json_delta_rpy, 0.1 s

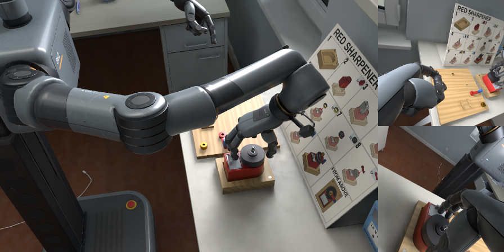R 565 -271 968, 0 0 -100, -98 22 0, 66, tips 17 5 124, 27 88 125, 6 88 125, -13 40 66. L 472 113 1066, -27 -77 -58, -93 7 35, 0, tips 35 -77 94, 29 -110 121, 6 -40 65, -13 -37 60. Base. Camera 389 -865 1690, 3 70 -71, 99 -12 -7

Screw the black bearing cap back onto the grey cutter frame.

{"right": {"grip": 0.60, "thumb": {"thumb_x": 0.0, "thumb_y": 2.5, "thumb_z": 0.0}, "index": {"index_x": 0.0, "index_y": -2.6, "index_z": 0.0}, "middle": {"middle_x": 0.0, "middle_y": -2.0, "middle_z": 0.0}}}
